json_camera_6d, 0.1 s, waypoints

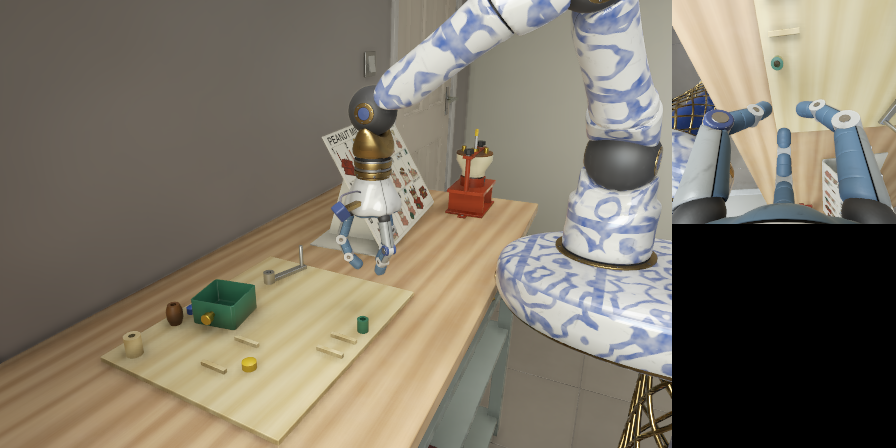R 63 63 840, 3 94 35, -40 -31 86, 33, tips 0 -24 147, 21 12 147, -21 12 147. Base. Camera 475, -2 -94 -35
{"arm": {"position": [0.063, 0.063, 0.840], "rotation": [-0.917, 0.162, -0.365, -0.399, -0.314, 0.861], "gripper": 0.033, "thumb": [0.000, -0.024, 0.147], "index": [0.021, 0.012, 0.147], "middle": [-0.021, 0.012, 0.147]}, "base": [0.000, 0.000, 0.000]}

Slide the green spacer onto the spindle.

{"arm": {"position": [0.053, 0.092, 0.819], "rotation": [-0.923, 0.151, -0.353, -0.383, -0.312, 0.870], "gripper": 0.033, "thumb": [0.000, -0.025, 0.147], "index": [0.022, 0.012, 0.147], "middle": [-0.020, 0.011, 0.146]}, "base": [0.000, 0.000, 0.000]}
